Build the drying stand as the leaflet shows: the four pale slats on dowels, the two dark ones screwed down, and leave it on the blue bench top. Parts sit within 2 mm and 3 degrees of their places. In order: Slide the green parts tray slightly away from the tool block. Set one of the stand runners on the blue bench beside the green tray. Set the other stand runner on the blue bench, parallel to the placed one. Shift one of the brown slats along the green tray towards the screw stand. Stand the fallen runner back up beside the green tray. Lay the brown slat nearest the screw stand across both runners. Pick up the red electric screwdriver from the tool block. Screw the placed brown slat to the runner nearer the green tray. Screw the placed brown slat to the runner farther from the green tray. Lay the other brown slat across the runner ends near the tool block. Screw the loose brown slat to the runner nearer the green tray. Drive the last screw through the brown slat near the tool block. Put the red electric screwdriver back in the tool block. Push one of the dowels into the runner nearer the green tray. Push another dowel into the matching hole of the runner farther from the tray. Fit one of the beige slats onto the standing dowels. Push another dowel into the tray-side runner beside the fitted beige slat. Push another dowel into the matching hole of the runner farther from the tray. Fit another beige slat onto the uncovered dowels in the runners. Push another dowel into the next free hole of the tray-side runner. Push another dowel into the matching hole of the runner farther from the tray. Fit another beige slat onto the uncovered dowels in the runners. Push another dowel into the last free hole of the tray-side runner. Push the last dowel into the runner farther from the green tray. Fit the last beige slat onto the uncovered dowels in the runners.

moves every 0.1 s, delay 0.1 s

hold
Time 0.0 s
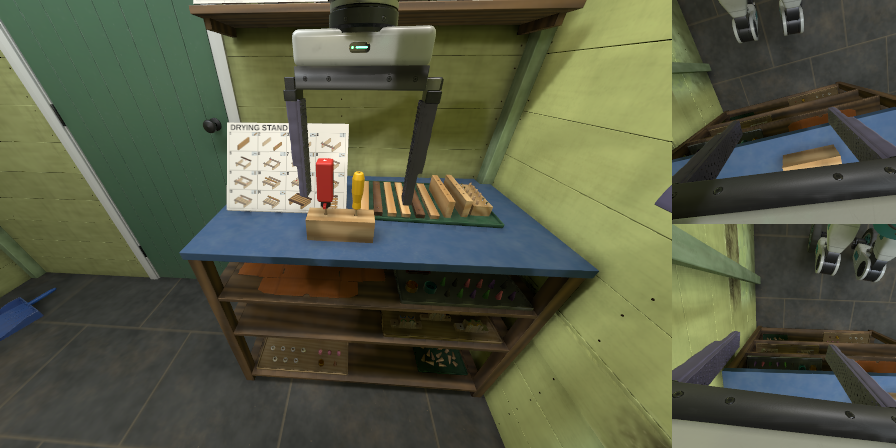C534 R600529293500600500402500518128e611487224 L507537319500600500402500518128e441485285 E510534

E496509
E488528
E480545
E480546
hold
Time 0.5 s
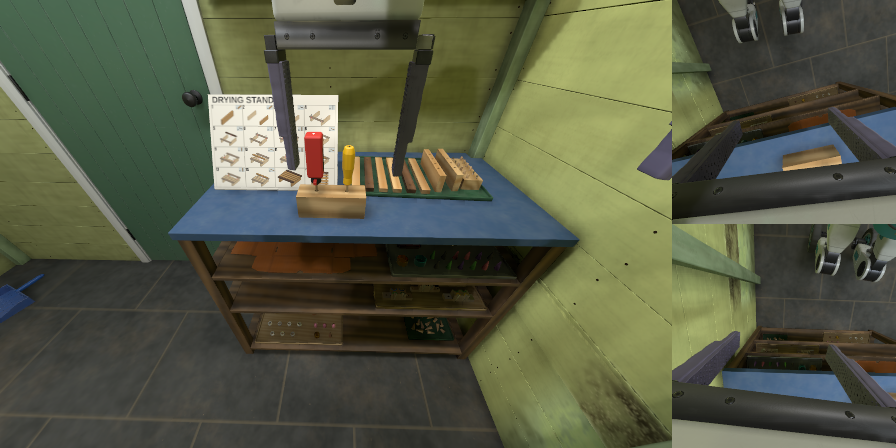C541 R596526299500600500401500513128e611484230 L502534320500600500401500513128e438482283 E507541

hold
hold
hold
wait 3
R500499500 L500499500
R500495500e500495500 L500495500e500495500
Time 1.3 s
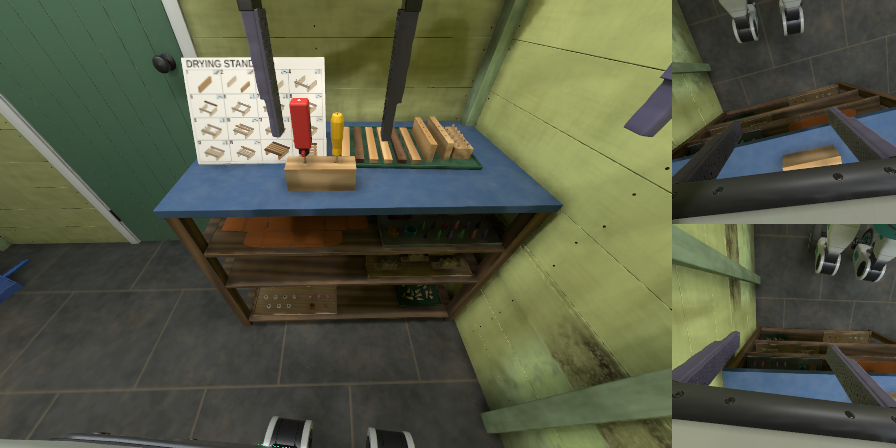C545 R594525303500600500400500510128e611482235 L499532321500600500400500509128e437481282 E505545

R500490500e500489500 L500490500e500489500
R500484500e500484500 L500484500e500483500
R500479500e500480500 L500479500e500481500
R500475500e498478501 L500474500e501479500
R500475500e498478501 L500476500e501479499
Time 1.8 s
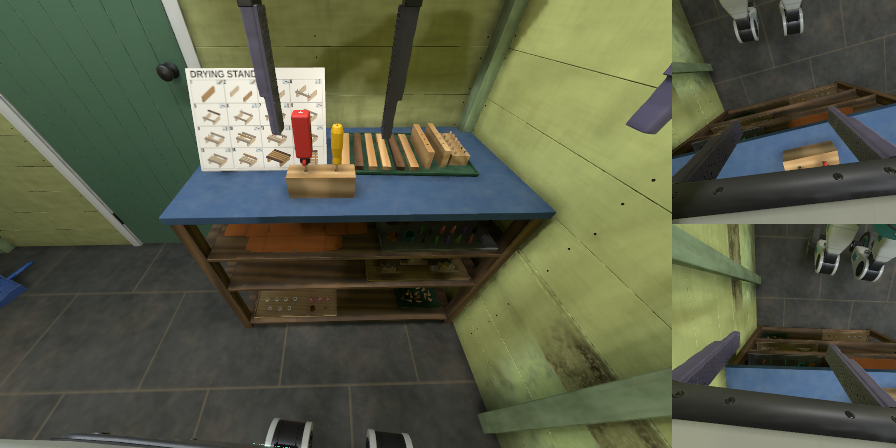C545 R594523303500600500400500510128e611482235 L499531321500600500400500509128e437481281 E505545

R500478500e499479500 L500479500e500479500
R500481500e501480500 L500480500e500479500
R500481500e501480500 L500480500e500479500
R500480500e500479500 L500480500e500480500
R500479500e500479500 L500480500e500480500
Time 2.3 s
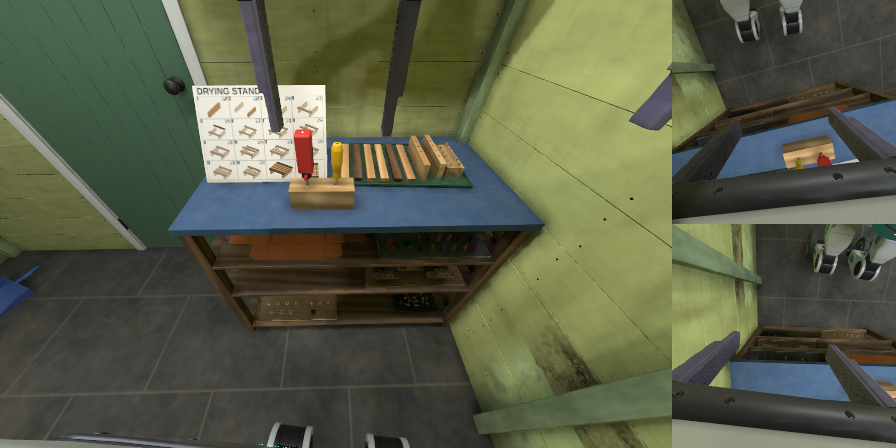C545 R594523303500600500400500510128e610482235 L499531321500600500400500510128e437481281 E505545

R500479500e500479500 L500479500e500480500
R500480500e500480500 L500479500e500480500
R500481500e500480500 L500481500e500480500
R500480500e500480500 L500481500e500480500
R500480500e500480500 L500480500e500480500
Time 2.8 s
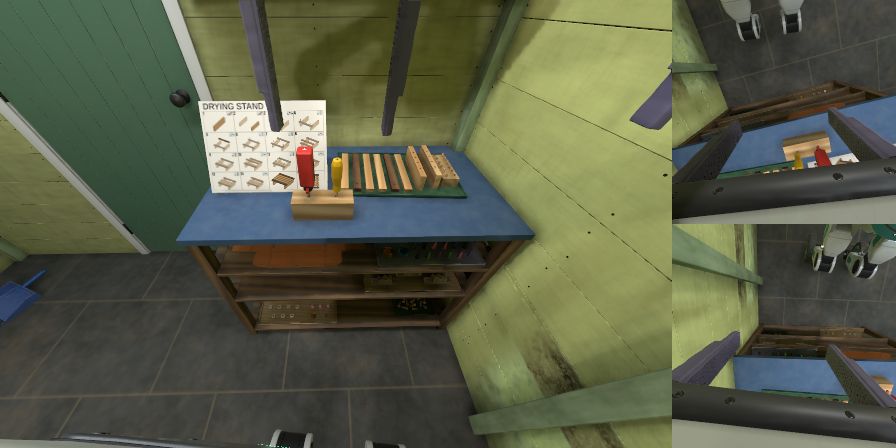C545 R594523303500600500400500510128e610482235 L499531321500600500400500510128e437481281 E505545

R500480500e500480500 L500480500e500480500
R500481500e501480500 L500481500e500480500
R500483500e502481499 L500483500e499480500
R500488500e503483499 L500487500e498482501
R500493500e502490499 L500493500e498489501
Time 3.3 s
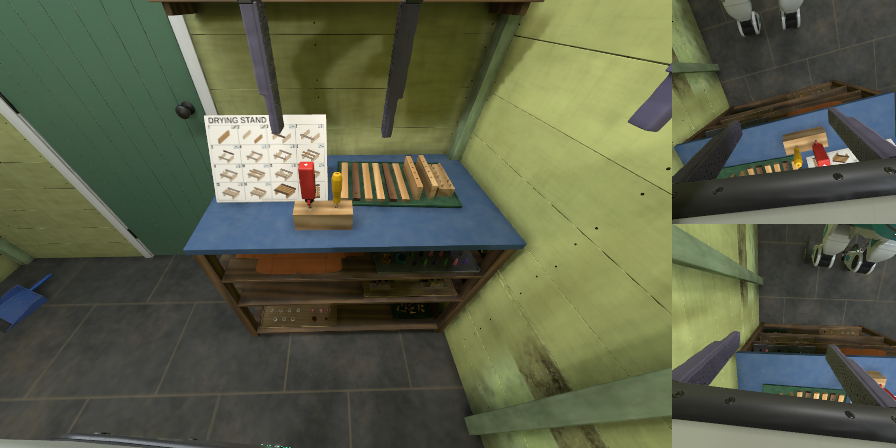C545 R594524303500600500400500510128e611482235 L499532321500600500400500510128e437481282 E505545

hold
hold
hold
hold
B500500501
B500500511
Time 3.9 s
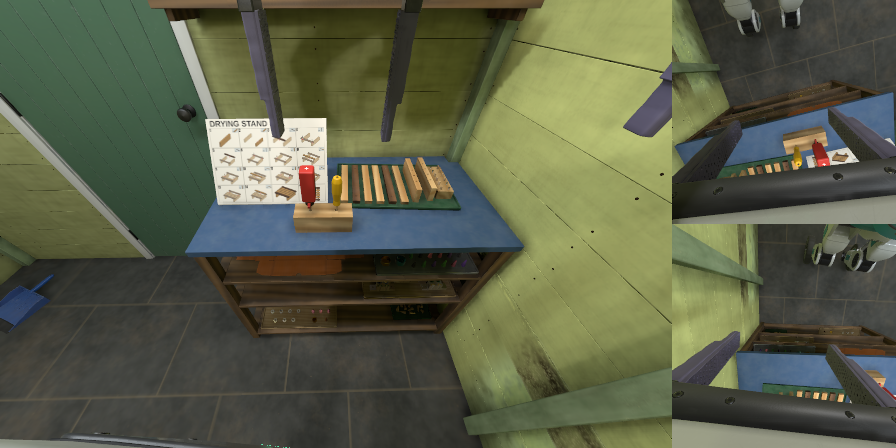C545 R594525303500600500400500510128e611483235 L499532321500600500400500510128e437481282 E505545

R500500500 B500500528
R499500501 L498500500 B500500544
B500500550
B500500545
B500500530
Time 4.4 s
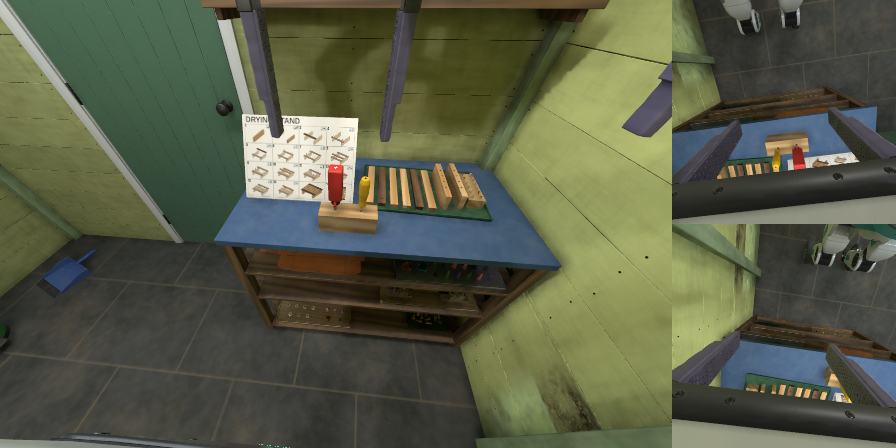C545 R594525303500600500400500510128e612483233 L499532321500600500400500509128e438481282 E505545

B501500512
R502500499 L502500500 B509500501
B521500498
B534500499
B546500500
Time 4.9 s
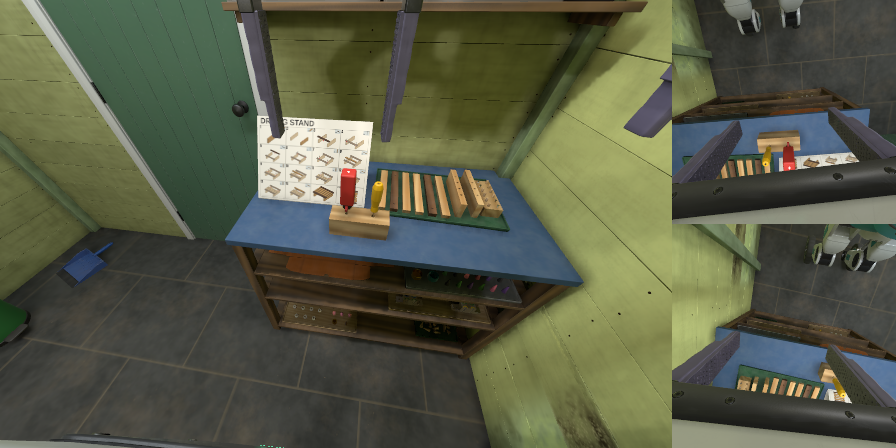C545 R594525303500600500400500510128e611483235 L499532321500600501400500510128e436481282 E505545

B554500500
B559500500
B561500500
B561500500
B558500500
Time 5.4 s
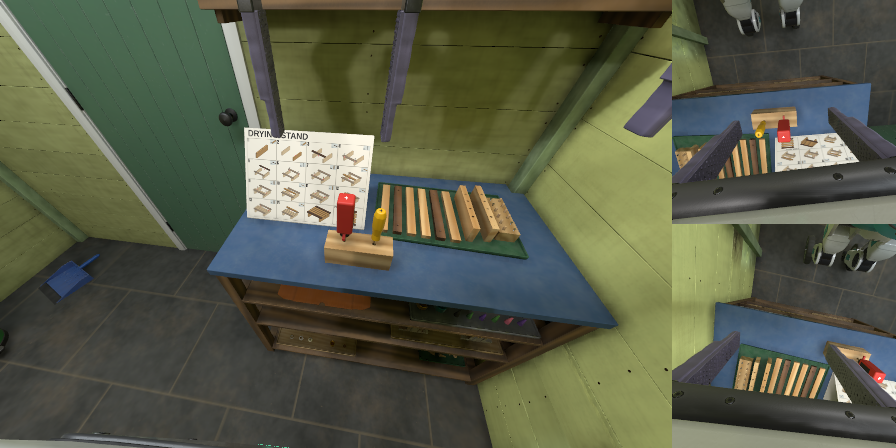C545 R594525303500600500400500510128e611483231 L499532321500600500400500510128e436481278 E505545

B551500500
L500499499 B542500500
B531500500
B518500500
hold
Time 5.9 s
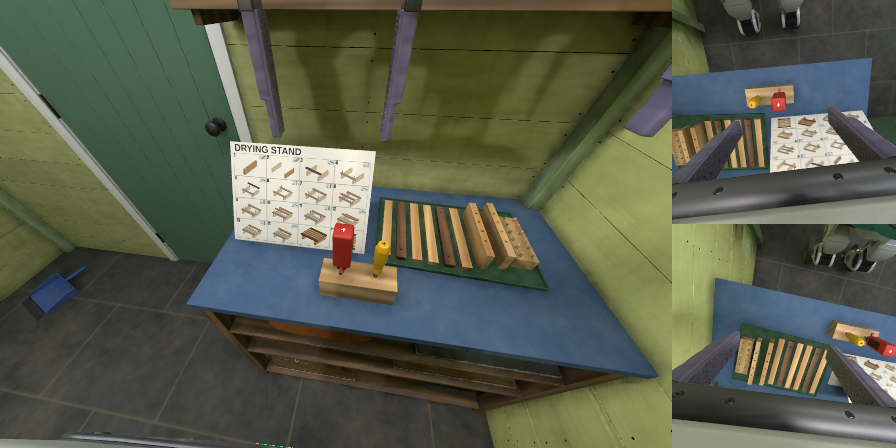C546 R594525303500600499400500510128e611483233 L499532321500600500400500510128e437481280 E505545

hold
hold
hold
hold
hold
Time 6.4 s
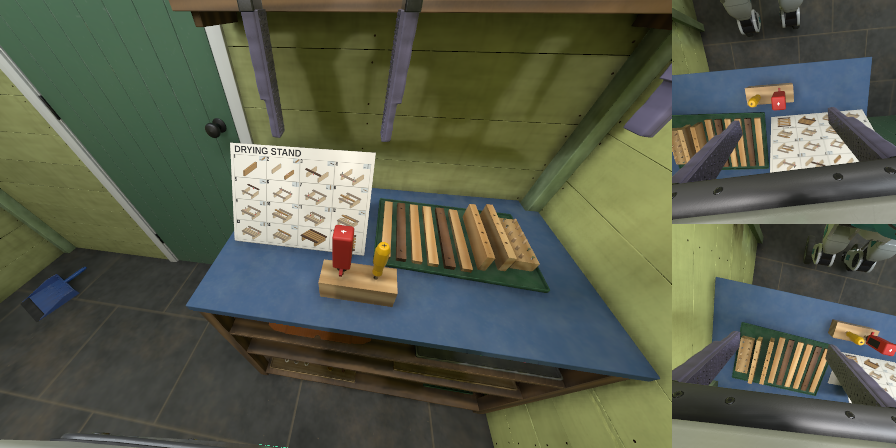C545 R594525303500600500400500510128e611483235 L499532321500600500400500510128e437481282 E505545

hold
hold
hold
hold
L500501501
L500502504502501500500
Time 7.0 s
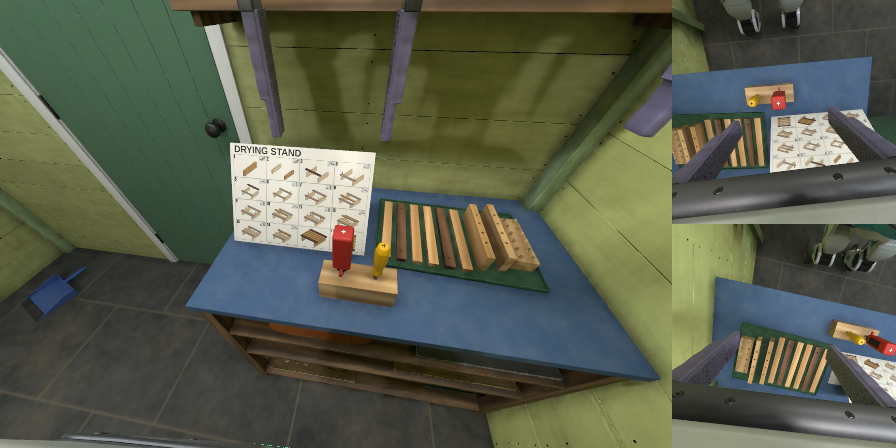C545 R594525303500600500400500510128e611483235 L499532321500600500400500510128e437481282 E505545

L500505509504502500500
L500507513505503500500
L500508517506504500500
L500509521508505500500
L501511524510506500500e494507507
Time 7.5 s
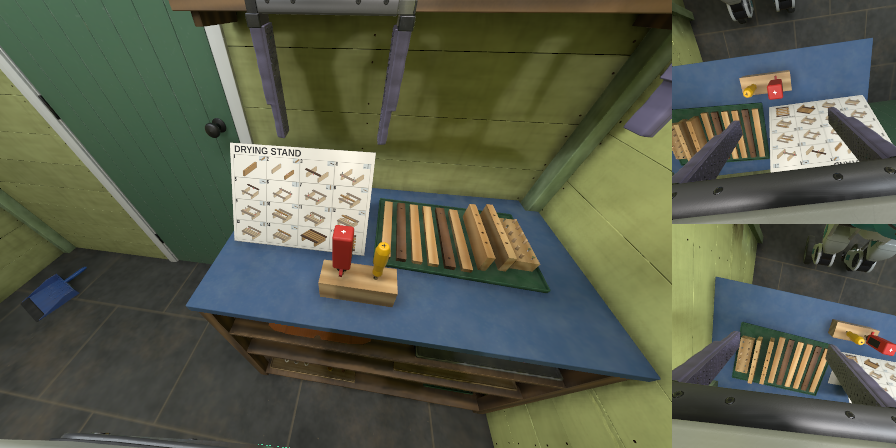C545 R594525303500600500400500510128e611483235 L499536328500600509401499515128e436482283 E505545

L501512528512507500500e492509508
L502512531513509500500e492509507
L505510533515511500500e493509507
L507509534516513500500e492510508
L509508535518515501500e491511508
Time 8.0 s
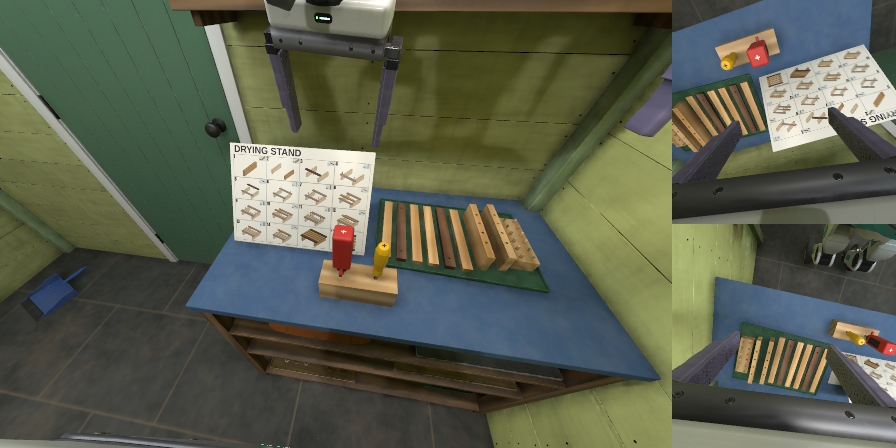C545 R594525303500600500400500510128e611483235 L501542346505594535406492533128e432487288 E505545

L512505535519517501500e490512508
L516502533520519500500e489513509
L521499530522521501500e488514509
L525495526523523501500e488515508
L530492519524525501500e488516508
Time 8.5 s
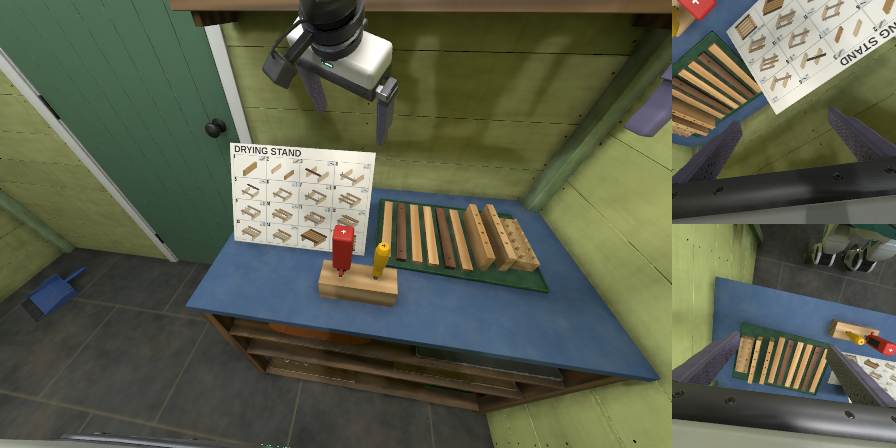C545 R594525303500600500400500510128e611483235 L510543362520577561422475557128e428493292 E505545

L534489512525526502500e487517508
L538486502526528502500e487518508
L538467496527528496500
L535440490529526489500
L528423481530525486500e475510497
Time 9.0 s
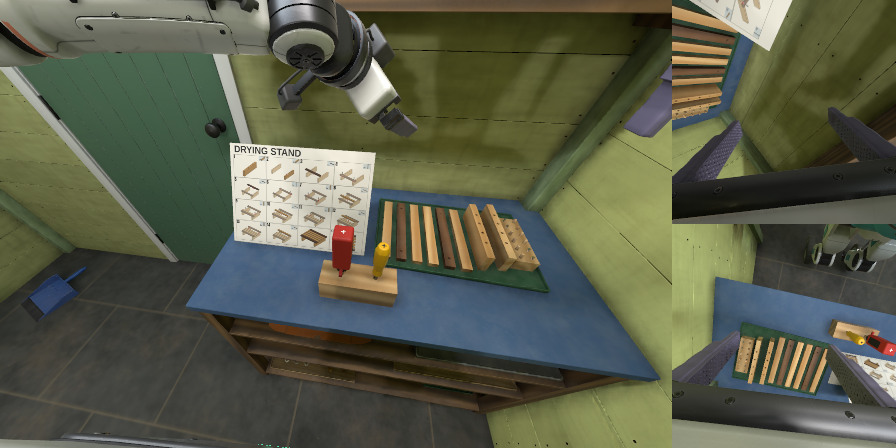C545 R594525303500600500400500510128e611483235 L529531365556541572454444568128e420502295 E505545

L522422467530526487500e474510495
L515427454531526489500e473511494
L507438443531526492500e473512493
L500451434532527496500e475514493
L495466428533526500500e475515492
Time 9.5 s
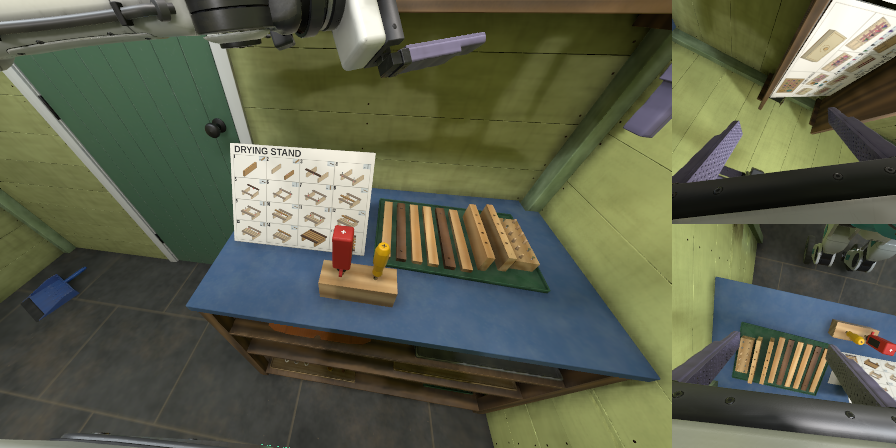C545 R594525303500600500400500510128e611483235 L538491337592489538472414542128e404508291 E505545

L489483427532524504500
L485500430532521508500
L481515436532519511500e478513489
L478528445531517515500e480512489
L475540457529514518500e481513489
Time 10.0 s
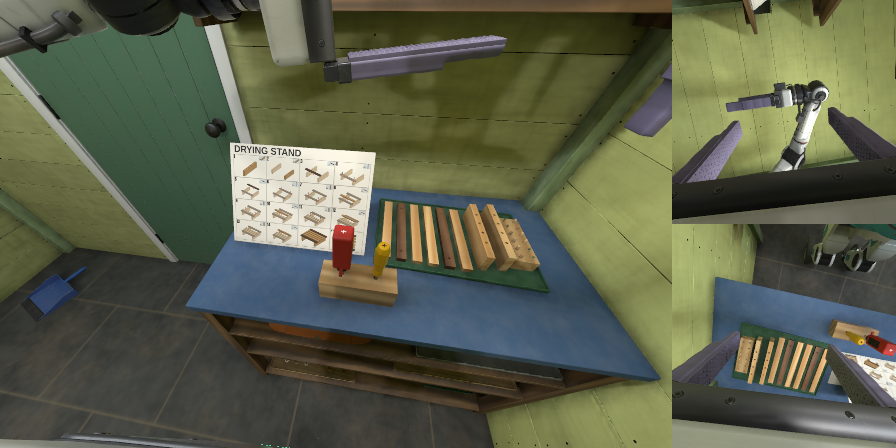C545 R594525303500600500400500510128e611483235 L528493300600497494497401490128e391515285 E505545

L472549470528510519500e482512488
L469553482527507521500e482511487
L466554494525504523500e484510487
L463553505523500523500e486508486
L461549514522497523500e486507486
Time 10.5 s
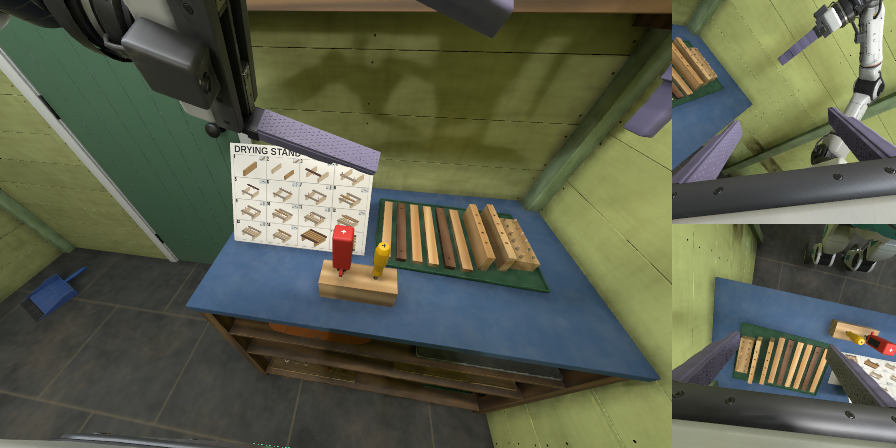C545 R594525303500600500400500510128e611483235 L513519292593536491526420447128e383520279 E505545

L458544520520496522500e488507487
L456538524518494522500e489507488
L456531527517492521500e491505489
L457524527515491519500e492505490
L457519526513490517500e493505490
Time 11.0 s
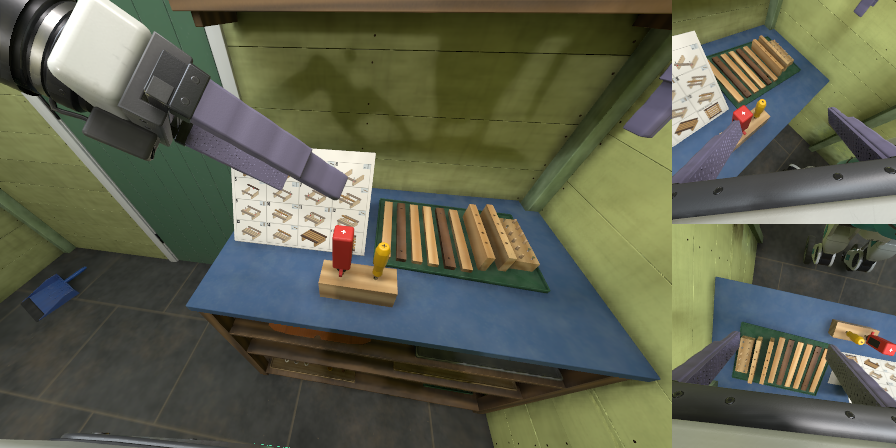C545 R594525303500600500400500510128e611483235 L489540304571568520558460429128e376524271 E505545

L459514524511490515500e493504490
L462509521510490513500e494503491
L466506517508491511500e495502492
L471504514507492510500e495503494
L476502511506494508500
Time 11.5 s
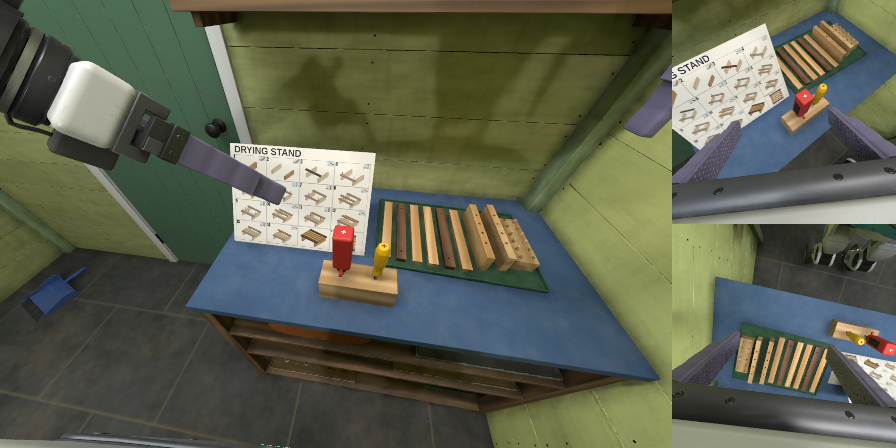C545 R594525303500600500400500510128e611483235 L467546317545576547578492438128e371527265 E505545

L482501508504495506500
L488500506502496504500
L494500503501498502500
L498500501
hold
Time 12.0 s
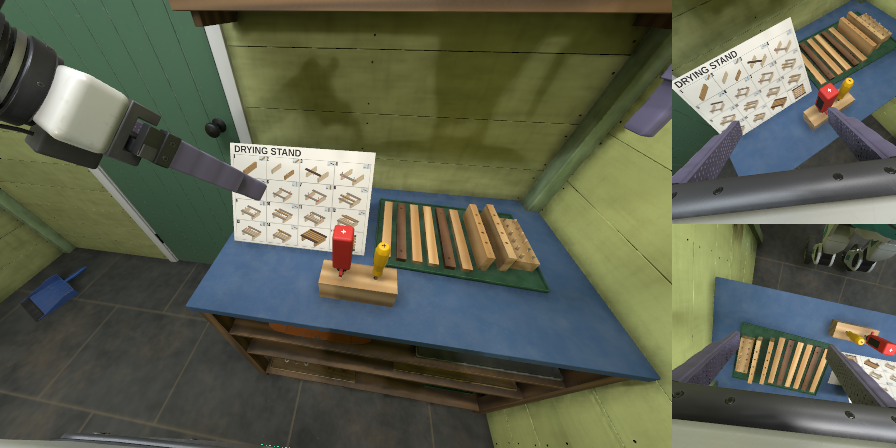C545 R594525303500600500400500510128e611483235 L461546320537577552581500442128e371527264 E505545

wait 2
R502500500500502500500
R505501500501505500500
R509502499502509500500
R514502498503513501500
R518503498504517501500
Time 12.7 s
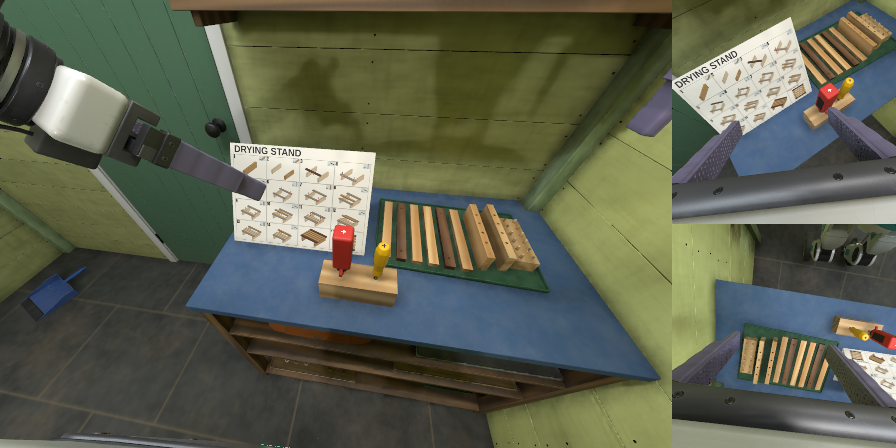C545 R596525303500600501402500517128e612483233 L461546320537577552581500442128e371527264 E505545

R522505498505521501500
R524507498506525502500
R526509497506528503500
R528511497506530504500
R527514497506532506500
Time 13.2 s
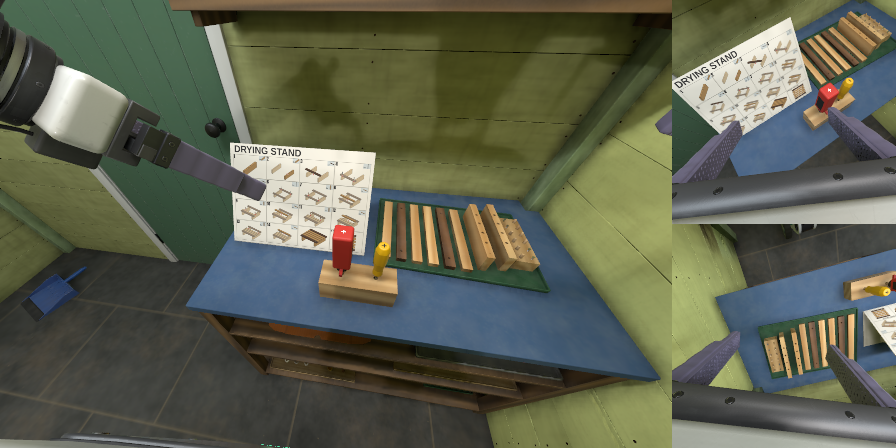C545 R608528302499599511418493556128e618488224 L461546320537577552581500442128e371527264 E505545

R526517498507534507500e518523481
R525519499507535508500e518526482
R522521501506535510500e516527484
R517524503506535512500
R513526506506534513500
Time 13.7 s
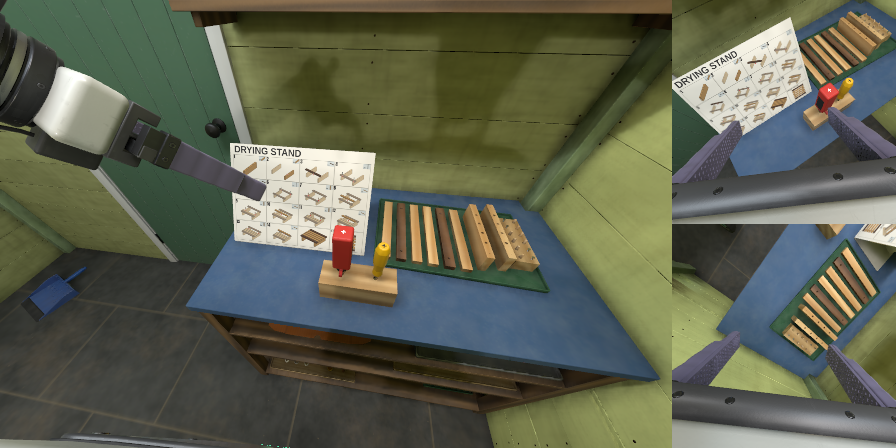C545 R622538301496597525470475592128e627501214 L461547320537577552581500442128e371527264 E505545

R508526509505533514500
R503525511505531515500
R497524514505529516500
R492523517504528516500
R487521518504526516500
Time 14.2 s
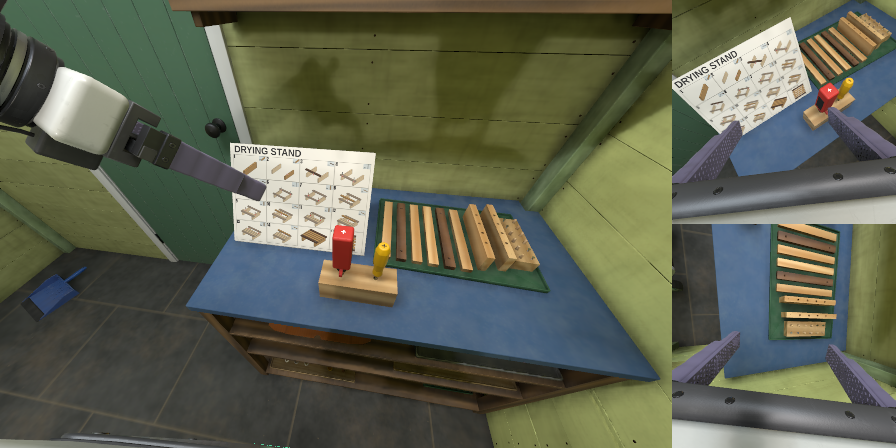C545 R625552306490591539536466587128e634519210 L461547320537577552581500442128e371527264 E505545

R482518519504523517500e506533507
R479515520503520517500e505531510
R478513520502517516500e503524511
R477509519502515515500
R477506518502513513500
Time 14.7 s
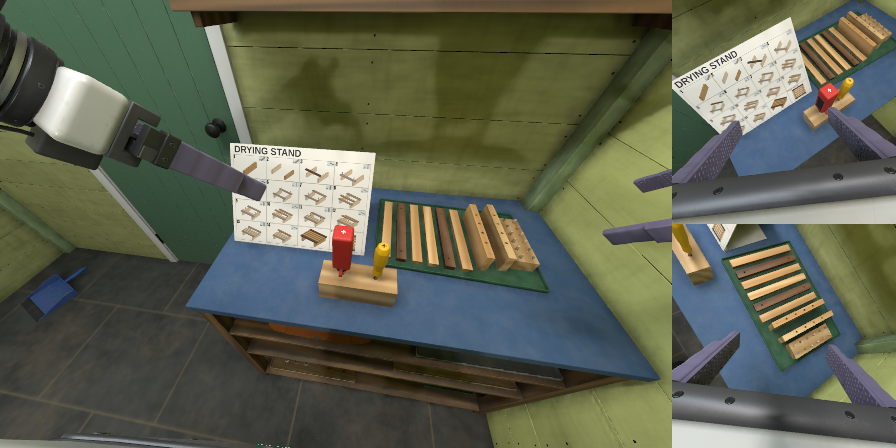C545 R616562317481584551576480561128e637534214 L461547320537577552581500442128e371527264 E505545

R478503516502511512500e501517512
R480502514501509511500e500511509
R482501510501507508500e500506506
R486500508501505506500
R491500505501503505500
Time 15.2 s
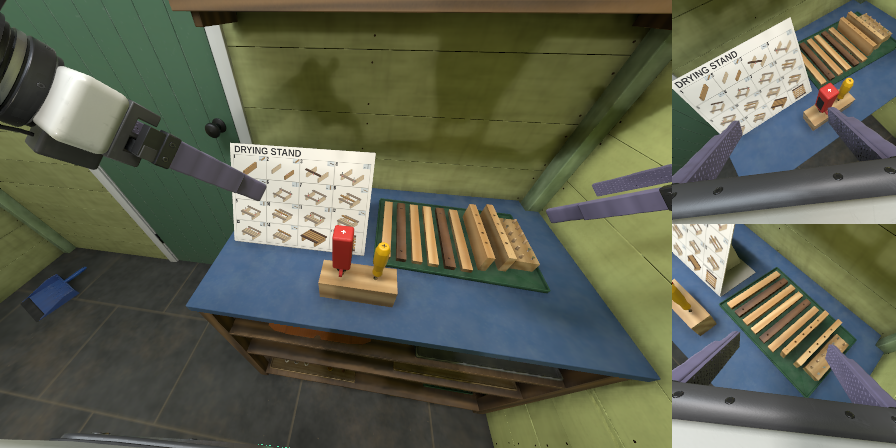C545 R604564325475578557590496544128e637542220 L461546320537577552581500442128e371527264 E505545

R495500502
hold
hold
hold
B506500500
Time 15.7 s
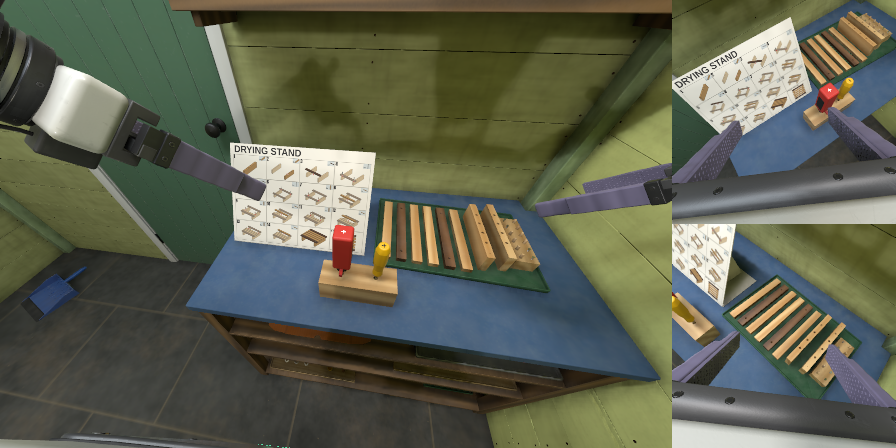C545 R602564326473576559591500542128e637543220 L461546320537577552581500442128e371527264 E505545

B520500500
B533500500
R500503504499500500500 B538500500
B531500500
B515500501
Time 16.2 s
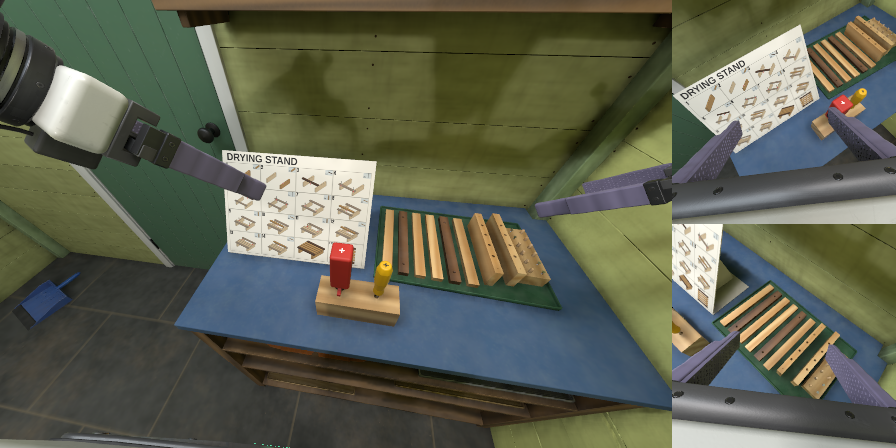C546 R602564326473577558591500542128e637543220 L461547319537577552581500442128e371527263 E505545

B502500510
B497500524
R499499500 B498500534
L499501502 B500500531
B501500516
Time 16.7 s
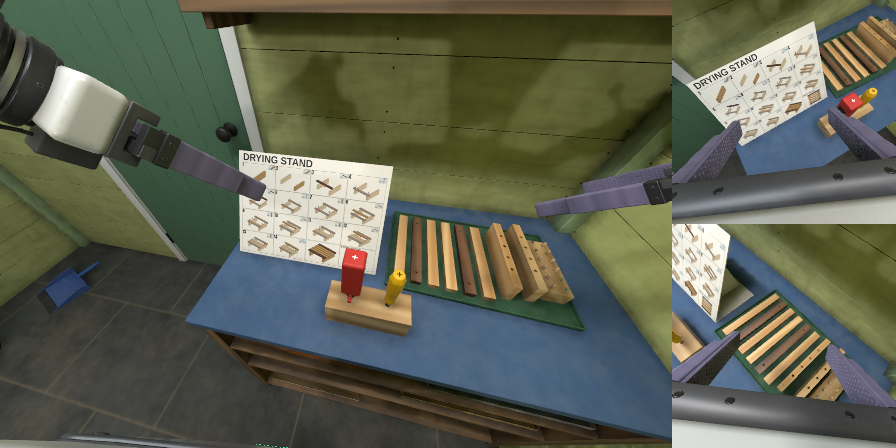C545 R602564327473577558591500542128e637543219 L461546320537577552581500442128e372527266 E505545

hold
hold
hold
R500500500
hold
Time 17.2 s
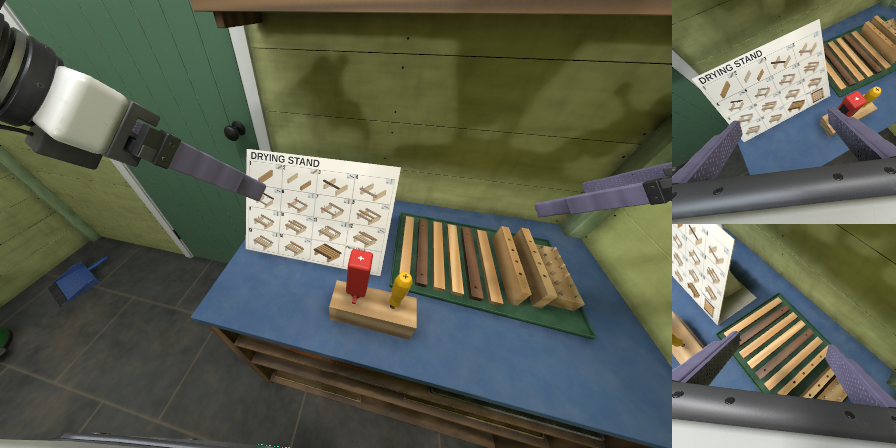C545 R602564327473577558591500542128e637544221 L461546320537577552581500442128e371527264 E505545

hold
R499517495497505499492
R498535489495510498500
R497544485494513498500
R497546484493514498500
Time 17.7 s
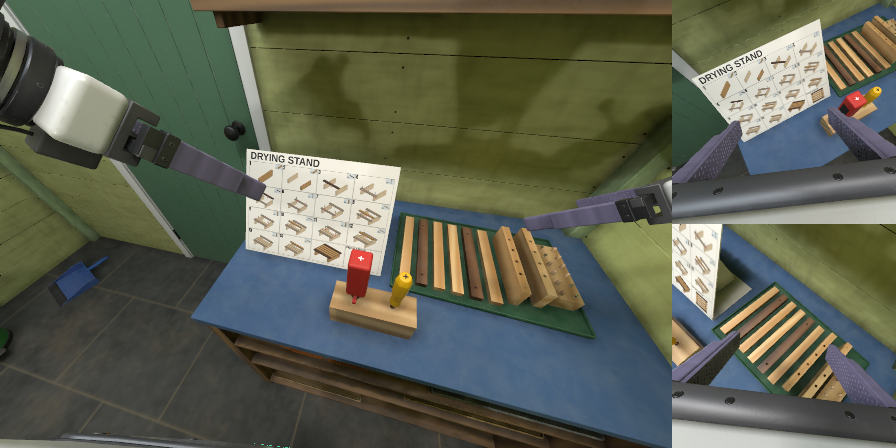C545 R601574323481580557595500532128e637539217 L461546320537577552581500442128e371527264 E505545

R497547484492514498500
R497548484492515499500
R496548483492515499500
R496548483492514500500
R496547483492514500500
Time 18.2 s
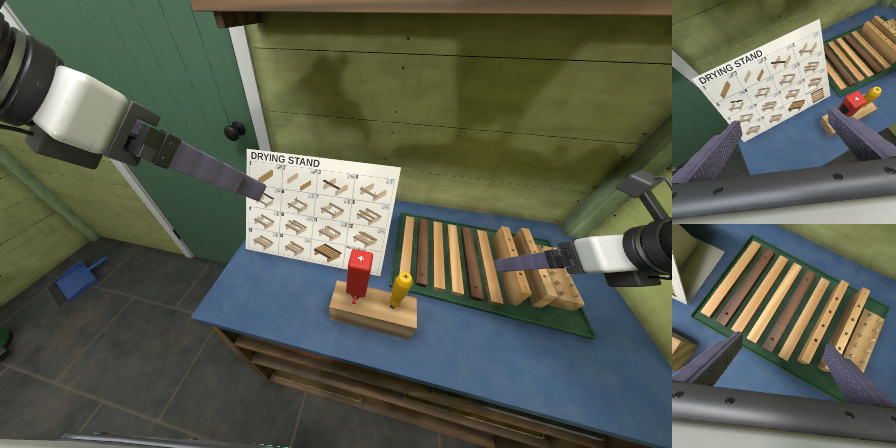C545 R599600314497588548600500505120e637539216 L461546320537577552581500442128e371527264 E505545

R496547483492515500500
R495547483493514501500
R496547484494512501500
R497543487493512501500
R497535490493511501500
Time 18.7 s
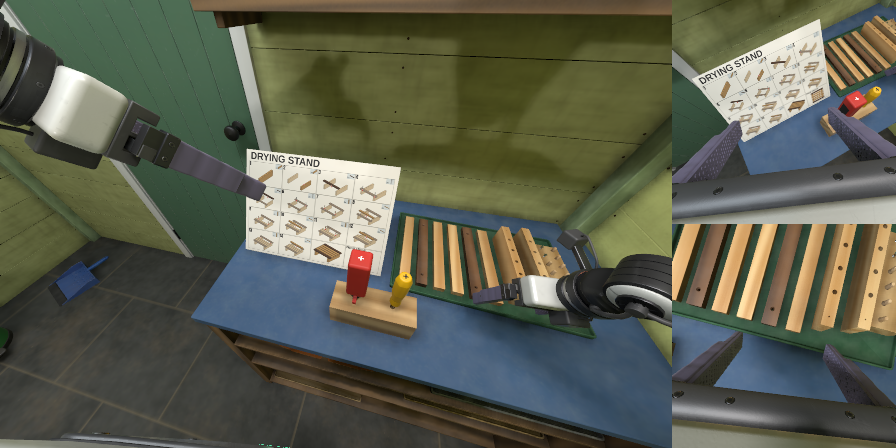C545 R597628305507594533597500477120e634559221 L461546320537577552581500442128e371527264 E505545

R499520495496507500500
hold
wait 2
R500500500
hold
R500505499
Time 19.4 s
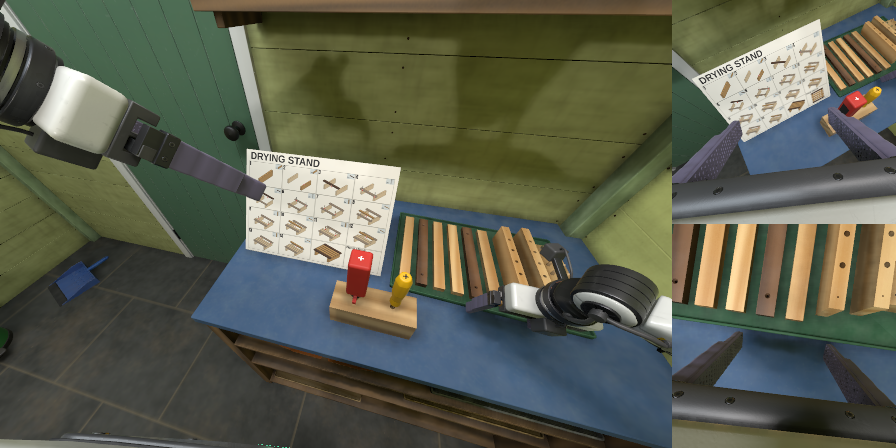C545 R596633304509595530596500471120e633563222 L461546320537577552581500442128e371527264 E505545

R500514498500500501500
R501516503
R504510511
R506504518
R507501522
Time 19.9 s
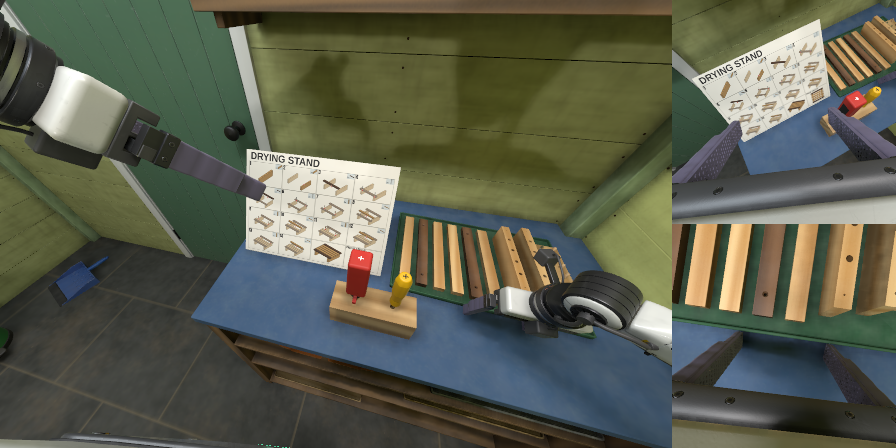C545 R597639306508595529596500471120e631567224 L461546320537577552581500442128e371527264 E505545

R507500523
R506499522
R505499516
R503499509
R501498503
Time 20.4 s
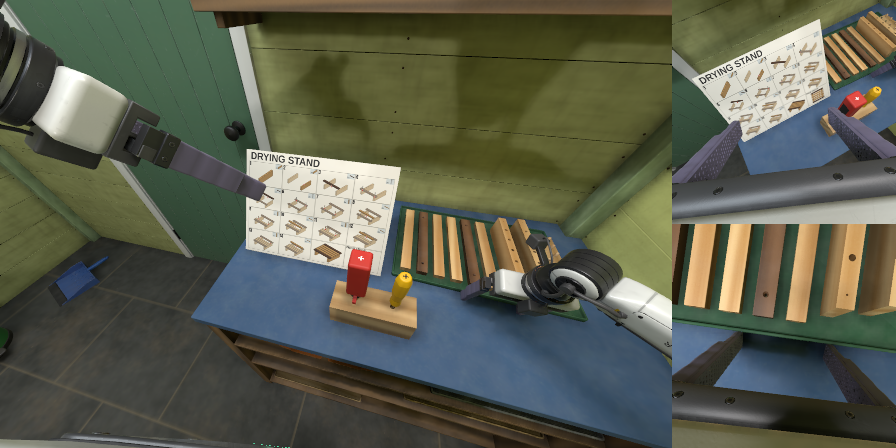C545 R600639315508595529596501471120e629571228 L461546320537577552581500442128e371527264 E505545

R500496500
R500491498
R499486495
R498486495
R499493498
